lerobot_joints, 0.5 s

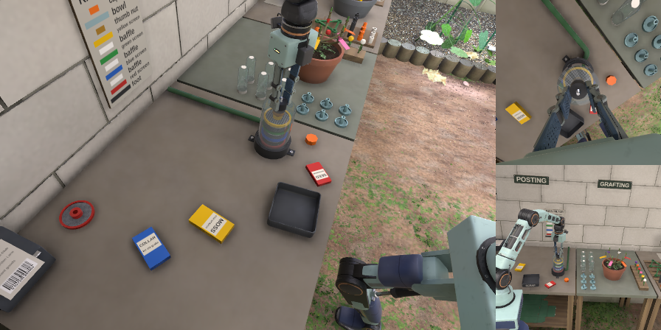R joints 34 43 1 73 -1 64 1, 530 -326 184, -1 0 -100, -55 -84 0, 33. Torso joints 312. Base. Camera 468 301 666, 13 -62 -78, -95 -30 8
{"j1.pos": 33.7, "j2.pos": 42.7, "j3.pos": 1.1, "j4.pos": 73.5, "j5.pos": -0.9, "j6.pos": 64.2, "j7.pos": 0.6, "grip.pos": 24, "t1.pos": 312.1, "forward.pos": 0.0, "left.pos": 0.0, "turn_left.pos": 0.0}

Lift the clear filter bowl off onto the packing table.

{"j1.pos": 33.6, "j2.pos": 38.7, "j3.pos": 0.9, "j4.pos": 65.8, "j5.pos": -0.6, "j6.pos": 75.8, "j7.pos": 0.4, "grip.pos": 17, "t1.pos": 312.2, "forward.pos": 0.0, "left.pos": 0.1, "turn_left.pos": 0.0}
